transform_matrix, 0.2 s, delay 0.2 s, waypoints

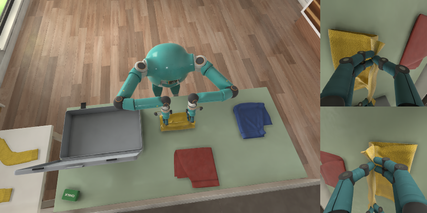R 489 -89 97, 32 0 -95, -95 -3 -32, 0, tips 0 -6 142, 12 7 145, -12 8 145. L 494 101 96, 33 1 -94, 94 3 33, 0, tips 0 7 141, 12 -7 144, -12 -7 144. Base. Camera 876 -189 1269, -41 6 -91, 13 99 0
right matrix: 0.026 -0.946 0.322 0.489 -1.000 -0.029 -0.003 -0.089 0.012 -0.322 -0.947 0.097; gripper: 0.000; thumb: 0.000 -0.006 0.142; index: 0.012 0.007 0.145; middle: -0.012 0.008 0.145
left matrix: -0.035 0.944 0.327 0.494 0.999 0.034 0.011 0.101 -0.001 0.327 -0.945 0.096; gripper: 0.000; thumb: 0.000 0.007 0.141; index: 0.012 -0.007 0.144; middle: -0.012 -0.007 0.144
base: 0.000 0.000 0.000

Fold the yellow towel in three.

right matrix: 0.024 -0.912 0.410 0.460 -0.999 -0.031 -0.008 -0.087 0.020 -0.410 -0.912 0.079; thumb: 0.000 0.013 0.131; index: 0.012 -0.011 0.136; middle: -0.012 -0.010 0.136
left matrix: -0.035 0.910 0.414 0.466 0.999 0.036 0.006 0.102 -0.010 0.414 -0.910 0.080; thumb: 0.000 -0.011 0.132; index: 0.012 0.009 0.136; middle: -0.012 0.009 0.136
